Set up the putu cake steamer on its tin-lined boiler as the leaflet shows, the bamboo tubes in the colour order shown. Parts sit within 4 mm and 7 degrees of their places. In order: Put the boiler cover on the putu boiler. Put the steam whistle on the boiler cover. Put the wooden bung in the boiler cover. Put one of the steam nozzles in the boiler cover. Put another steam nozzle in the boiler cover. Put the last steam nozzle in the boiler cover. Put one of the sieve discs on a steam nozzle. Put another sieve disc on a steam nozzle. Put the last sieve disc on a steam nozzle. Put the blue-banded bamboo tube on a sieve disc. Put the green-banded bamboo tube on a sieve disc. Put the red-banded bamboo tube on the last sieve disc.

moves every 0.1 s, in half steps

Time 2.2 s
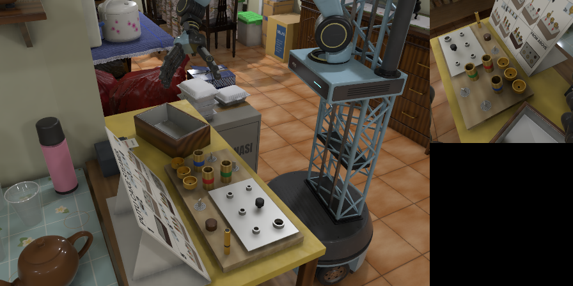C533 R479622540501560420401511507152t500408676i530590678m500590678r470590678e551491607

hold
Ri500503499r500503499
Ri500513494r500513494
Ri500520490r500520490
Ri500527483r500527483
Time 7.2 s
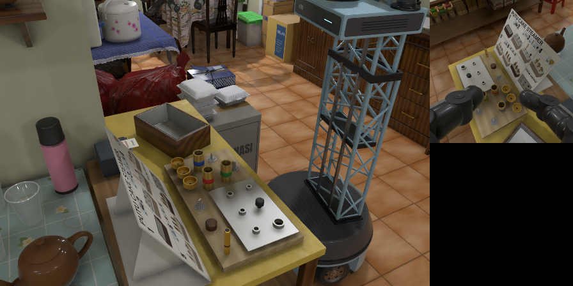C533 R479562540501560420401511507041t500467676i530625657m500531678r470625657e552433607

R500458500e500458500
R500458500e500458500
R500458500e498458501
R500458500e498456501
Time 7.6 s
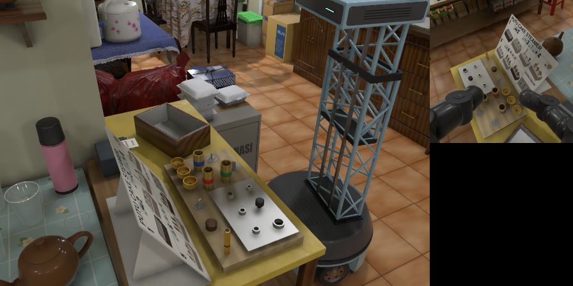C533 R479554540501560420401511507041t500467676i530625657m500531678r470625657e552424607

R500460500e496458501
R500466500e493460500
R500474500e494468502
R500484500e497480502
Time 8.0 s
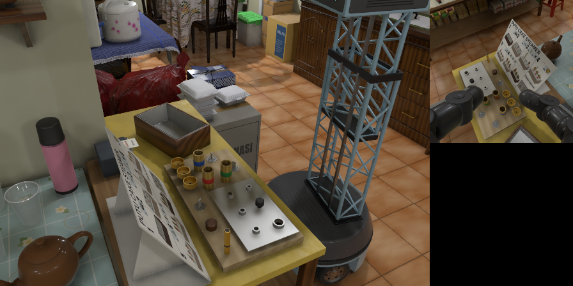C533 R479546539501560420401511507041t500467676i530625657m500531678r470625657e551416607

R501492502
hold
hold
hold
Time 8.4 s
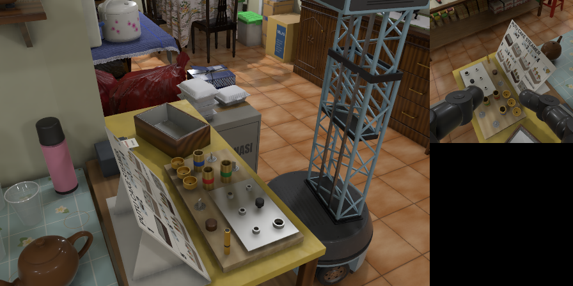C533 R479546540501560420401511507041t500467676i530625657m500531678r470625657e551415607

hold
R500500500
R502506499502500499500
R502512499505500497500
R503522501508498497500
R504528499509498496500
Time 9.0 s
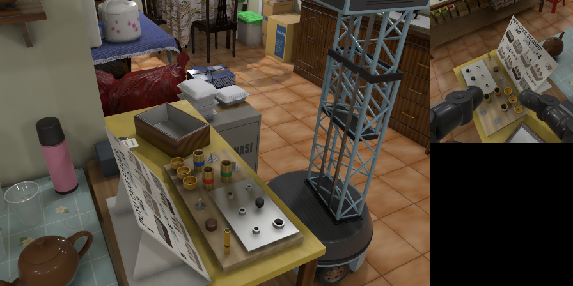C533 R479548540503563422401513507041t500467676i530625657m500531678r470625657e550416606

R506536501514498496500
R506544501516498494500
R507552500518498495500e477512491
R507558503521498495500e474514491
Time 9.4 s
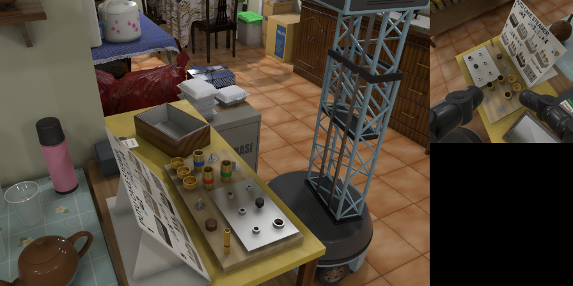C533 R480557540506570429401516507041t500467676i530625657m500531678r470625657e546418604

R506562506524496496500e474514483
R505568504527496497500e471518478
R502570503528498498500e471520474
R501572504529498500500e470520470
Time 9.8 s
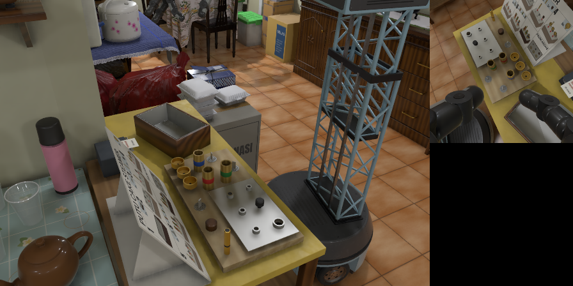C533 R481572541510581442402517507041t500467676i530625657m500531678r470625657e539422601

R496574505528496503500e469522468
R492576503528496505500e467526465
R488576501530496509500e468526459
R485574496529496512500e467528455
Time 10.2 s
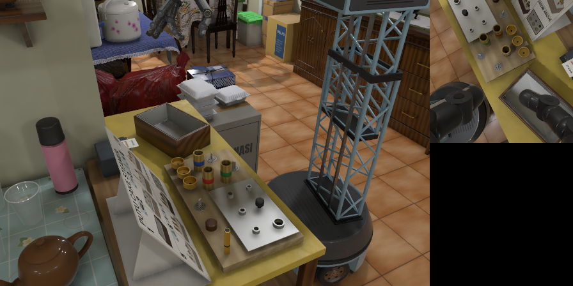C533 R480588542509591459401513508041t500467676i530625657m500531678r470625657e532428595

R482572491526496514500e468530452
R477570484524494518500e467532447
R473568477521492520500e469534444
R472564466517492522500e471536440
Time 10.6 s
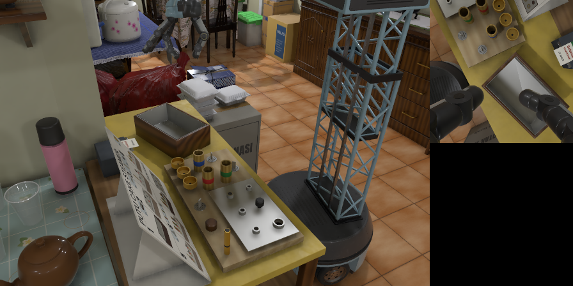C533 R474603540500597475400501505041t500467676i530625656m500531678r470625656e524435585

R474562457514492524500e475538437
R476558446510490525500e477540434
R478556435504490524500e478542431
R482552423500488524500e481542429
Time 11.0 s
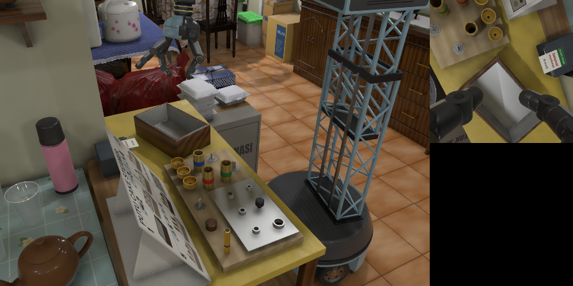C533 R469615529486597480401486498041t500467676i530625656m500531678r470625656e518444573

R490550413494486523500
R500548403488484522500
R510548400486486519500e492548423
R517544397482486517500e496548426
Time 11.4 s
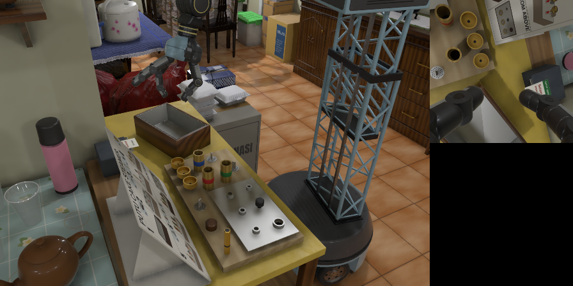C533 R468625510475593472405471489041t500467676i530625656m500531678r470625656e515453559

R528544392479484512500e499550426
R540542391478484507500e500552428
R552540395478482503500e503550428
R562536398476482500500e505550432
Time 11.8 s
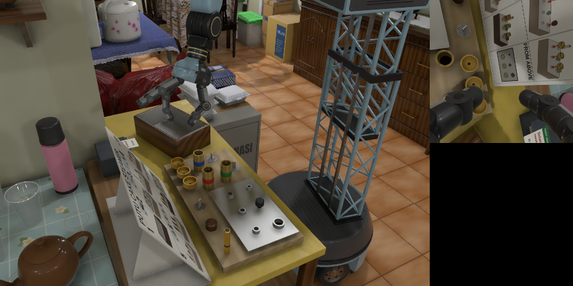C533 R475634487475586456408464482041t500467676i530625656m500531678r470625656e515464544

R572534403475482495500e508550437
R581534412476482492500e510548440
R586530420478482488500e513546443
R587528429479482487500e513544448
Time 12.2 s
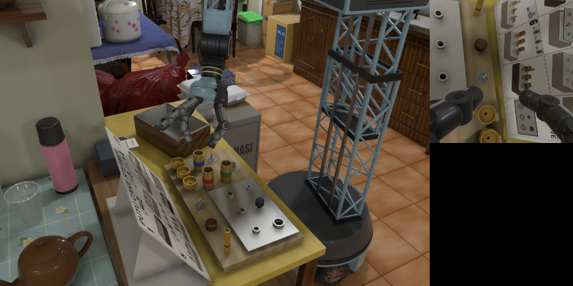C533 R492641468486579440409466476041t500467676i530625656m500531678r470625656e517473531

R589526438483482485500e512542453
R588524448484482484500e511540459
R585518458486484483500e513536462
R581518467489486483500e513534465
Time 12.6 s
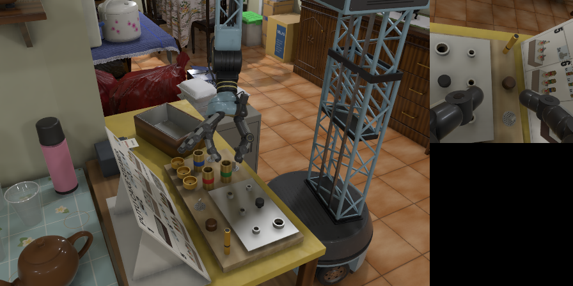C533 R510646456503573431409473468041t500467676i530625656m500531678r470625656e520482521

R575514471490486485500e513528469
R565512478493488486500e511526473
R557510484494490487500e510522479
R545508489495492489500e508518483
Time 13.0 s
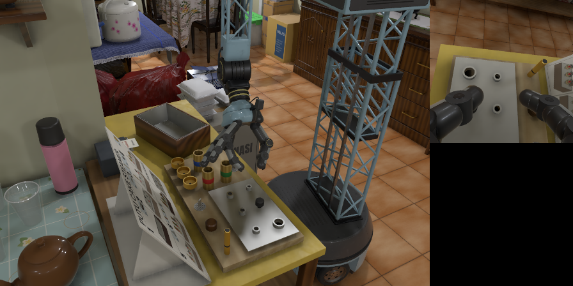C533 R525648451515568428410480462041t500467676i530625656m500531678r470625656e523486515

R539508493496492491500e505518487
R527502494497494492500e505510489
R515502497
R504500499
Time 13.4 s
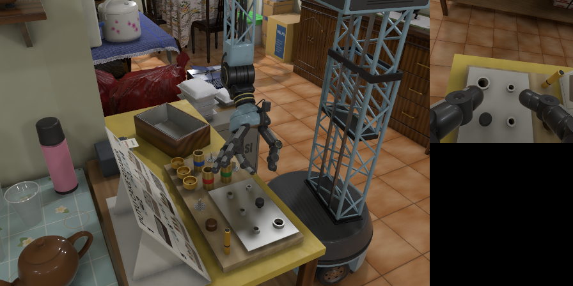C533 R531649450522566428410484459041t500467676i530625656m500531678r470625656e525489513

hold
hold
R502516503
R502532506
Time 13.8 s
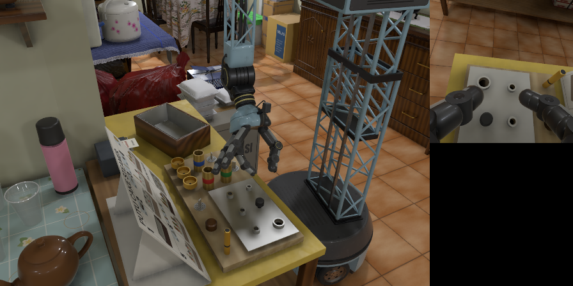C533 R531651450522566428410484459041t500467676i530625656m500531678r470625656e524490513

R500550507
R500558507500498500500
R503570508e492568488
R501576509e492572491
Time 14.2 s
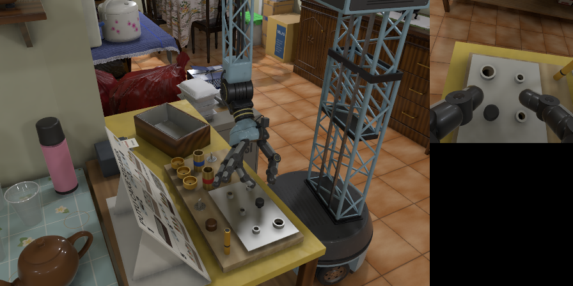C533 R531664452523566428411485457041t500467676i530625656m500531678r470625656e522502511

R501576509e491574494
R500568507498500501500e496568493
R501556504e498558494
R501548502
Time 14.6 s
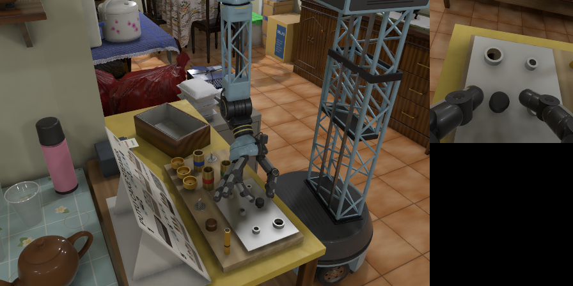C533 R532678453523565428411484457041t500467676i530625656m500531678r470625656e521516510

R498534501
R499524503
R500510500
hold
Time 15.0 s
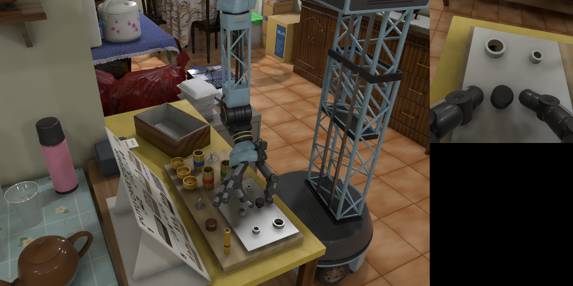C533 R532682453523565428411484457041t500467676i530625656m500531678r470625656e520522510

R500500500
hold
Rt500502500m500499500
Rt500505500m500495500
Rt500505500
Rt500505500m500495500
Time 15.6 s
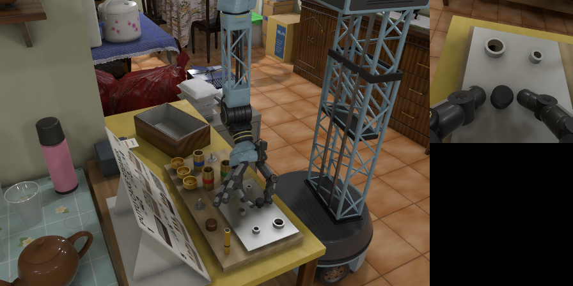C533 R532682453523565428411484457034t500470676i530625656m500528678r470625656e520522510

Rt500505500m500495500
Rt500505500m500495500
Rt500505500m500495500
Rt500505500m500499500
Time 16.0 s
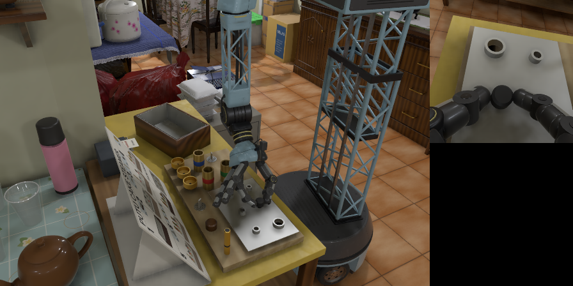C533 R531682453523565428411484457024t500476676i530625656m500523678r470625656e520521510

Rt500501500
Rt500509496i500497503m500484494r500497503
Rt500519492i500493506m500469486r500493506
Rt500526488i500493506m500460479r500493506
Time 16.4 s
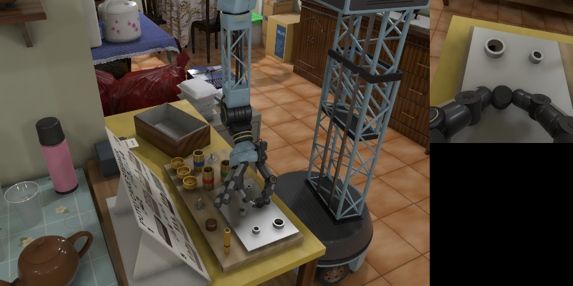C533 R532682453523565428411484457020t500478675i530621660m500521677r470621660e520522510

R501496502i500492506r500492506
R501486502i500492506m500461480r500492506
R500474500500500500500i500492506r500492506
R498458501i500492505r500492505
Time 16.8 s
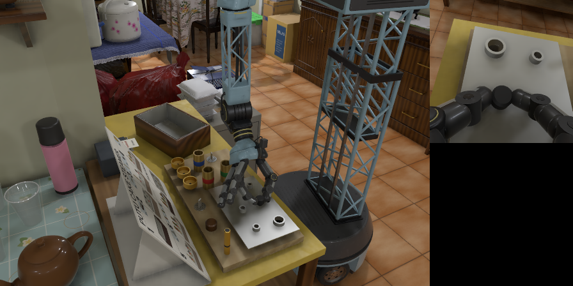C533 R532679453523566428411485457019t500478675i530611668m500521677r470611668e520519510

R498442501i500492505r500492505
R498426501t500526488i500492505r500492505e507430503
R498418504i500492505r500492505e509424503
R485420524500508500500i500493504r500493504
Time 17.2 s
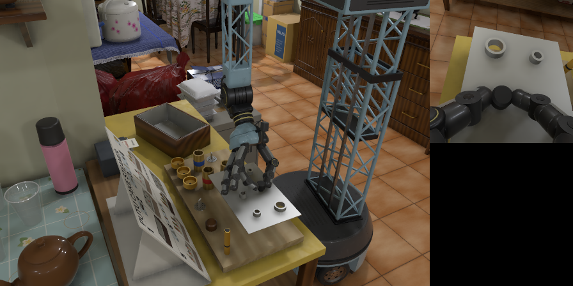C533 R531664453523566428411484458019t500478675i530601674m500521677r470601674e521506511

R467430548500520500500
R455454569499534498500
R451474574497542499500e477478534
R454490575498546501500i500498500r500498500
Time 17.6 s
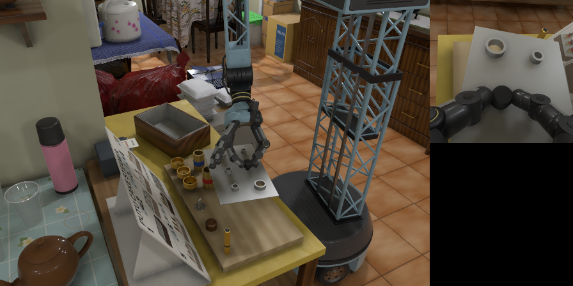C533 R521656467504565424403485482019t500478675i530598675m500521677r470598675e518495518

R456494568500546500500
R460496563500546500500i500498501r500498501
R463498559498546501500e489508512
R465498555498548501500e495510503
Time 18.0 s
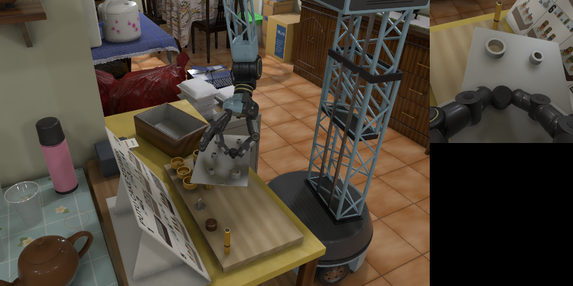C533 R513655480479565427402485515019t500478675i530596676m500521677r470596676e514495523

R466498554498548501500
R467498551500548500500
R467500551500548500500
R469498547498548501500
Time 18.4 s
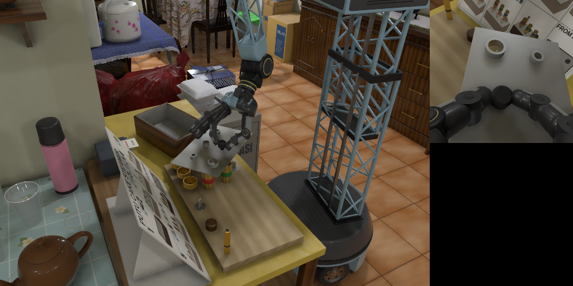C533 R505655491457565438413486547019t500478675i530596676m500521677r470596676e512497525

R471498546499548503500e501510494
R471498543501546502500
R471498543501546502500
R470500544498548501500
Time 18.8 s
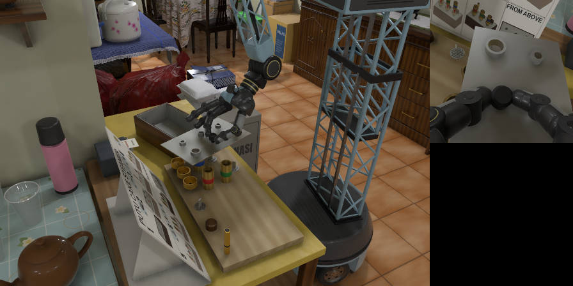C533 R498655501438565456433486573019t500478675i530596676m500521677r470596676e511498525

R469500543498548501500
R469498543500548500500
R467496541501548502500e502500499
R467498541501548502500e502502499
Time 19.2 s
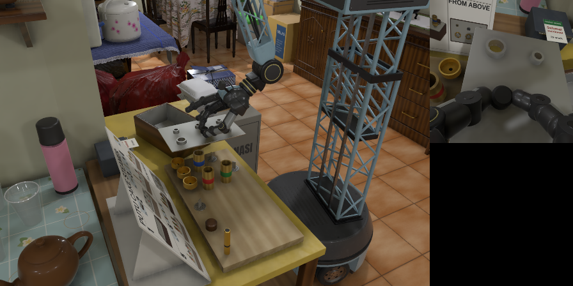C533 R491655511427565479461487591019t500478675i530596676m500521677r470596676e510499527

R467498541501548502500e498502504
R466498542498548501500e494500509
R464498543498548501500e492500513
R464498543501546502500
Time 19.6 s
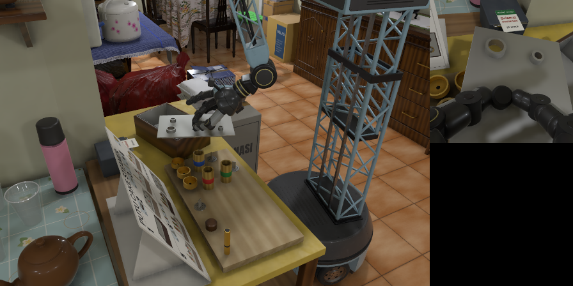C533 R483655521424564504494488599019t500478675i530596676m500521677r470596676e508499530

R464498543501546502500
R461496546500548500500
R459498550500548500500
R455496552500548500500
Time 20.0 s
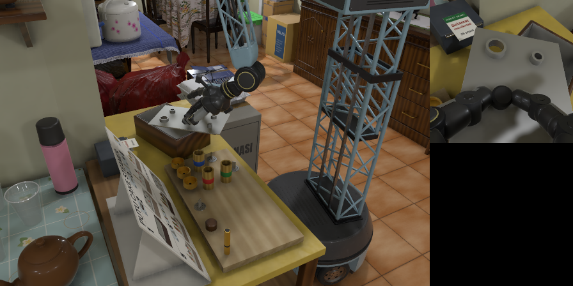C533 R475655532429564529527488595019t500478675i530596676m500521677r470596676e505499535

R455498555500546500500
R453498556500544500500
R454500557501542502500
R455502555501538502500
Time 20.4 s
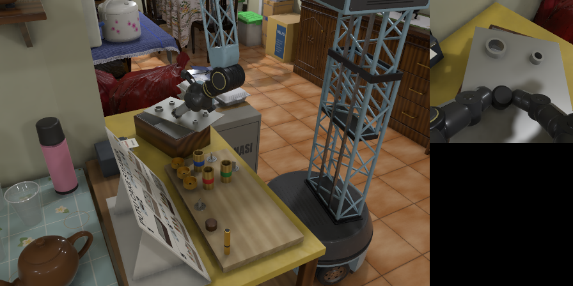C533 R466655544441564549556488582019t500478675i530596676m500521677r470596676e501500543

R458504552502532499500
R461506550502526499500
R469510543500522500500
R477516530500514500500
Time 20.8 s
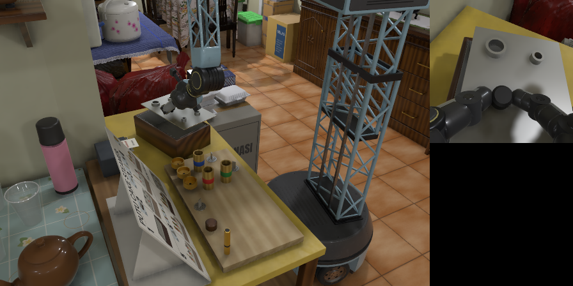C533 R459657554451564559570488570019t500478675i530596676m500521677r470596676e497503550

R485516517
R494510509
hold
hold
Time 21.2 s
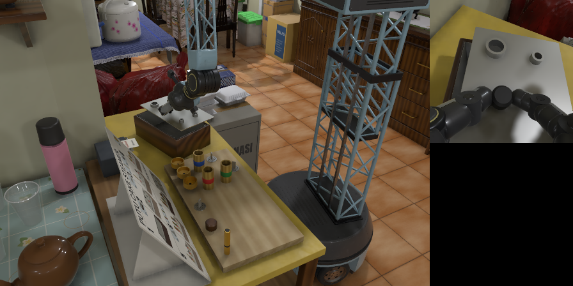C533 R457659556452564560571488570019t500478675i530596676m500521677r470596676e496506551

hold
R493500493
R482502488502498499500
R476504485
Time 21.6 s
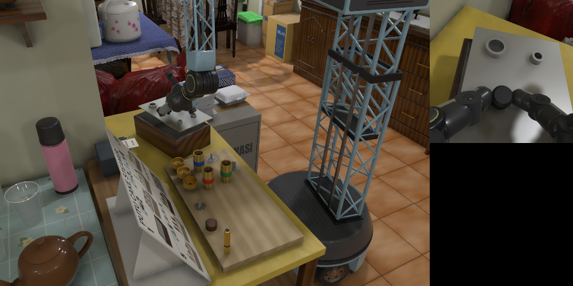C533 R455660554452564560570487570019t500478675i530596676m500521677r470596676e496507551

R474506483502496499500
R481510486
R487512492
R496512498501498502500
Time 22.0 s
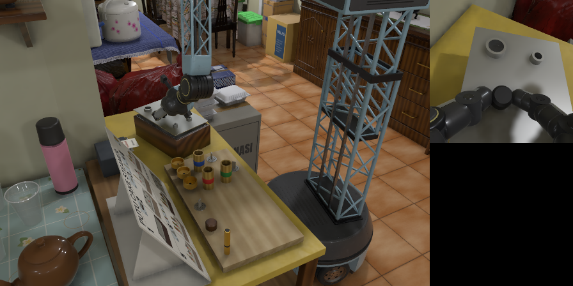C533 R451663552451564560569487571019t500478675i530596676m500521677r470596676e496510550

R499510498
R502508499
R502504499
R506502501
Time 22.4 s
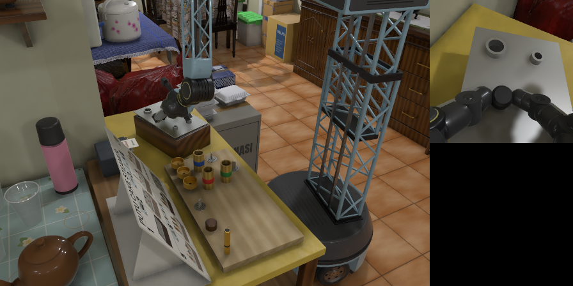C533 R451664552450563559569487572019t500478675i530596676m500521677r470596676e496512549

R507500500
R507500500
R504500499
R503502501501500497500
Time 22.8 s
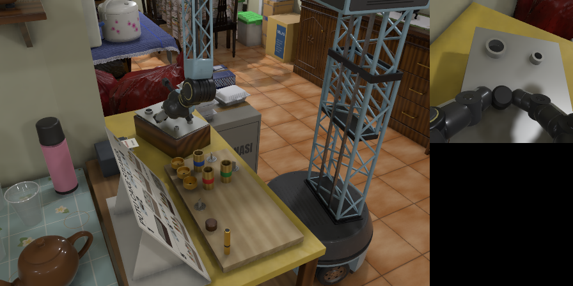C533 R452665552450563559569487572019t500478675i530596676m500521677r470596676e496512549

R500504500501500494500
R499506498
R497506499502500496500
R497506499502500496500
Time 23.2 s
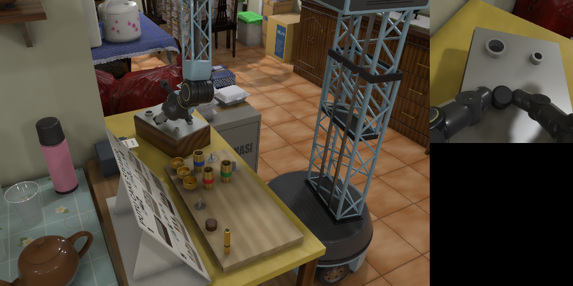C533 R452667552452564560568484571019t500478675i530596676m500521677r470596676e496514549

R497504499
R500502500501500497500
hold
hold
R501502502500500500500t500520492i500499500m500470487r500499500
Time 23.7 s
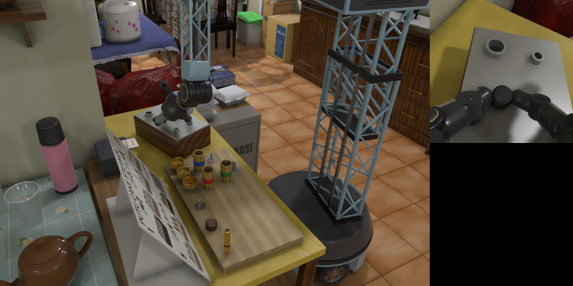C533 R452667552453565560568483571019t500478675i530595676m500521677r470595676e496514550

Rt500507498m500489497
Rt500499500i500501500m500500501r500501500
Ri500501500m500501500r500501500
hold
Rt500499500m500500499
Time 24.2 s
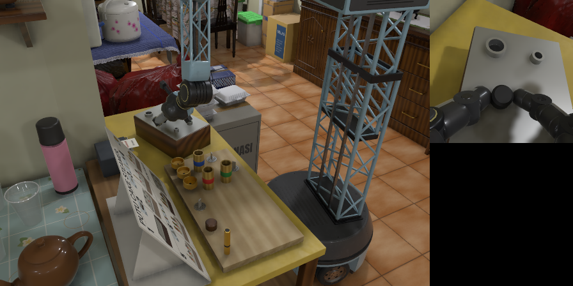C533 R452667552453565560568483571024t500476675i530596676m500523678r470596676e496514550

Rt500498499m500502499
Rt500494500i500509495m500506500r500509495
Rt500493500i500516491r500516491
Ri500520487r500520487
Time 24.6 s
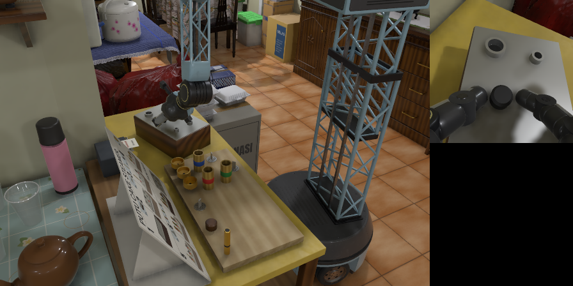C533 R452668552453565560568483571034t500470675i530607670m500528678r470607670e496515550

Rt500497500i500516489r500516489
Ri500513490r500513490
Rr500508493
Rt500499501i500505496r500505496
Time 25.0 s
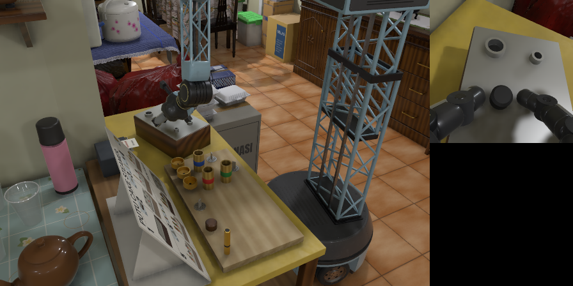C533 R452667552453565560568483571036t500469675i530623659m500529678r470622659e496514550

hold
R500496500i500501499r500501499
R500482500
R503466493r500501499
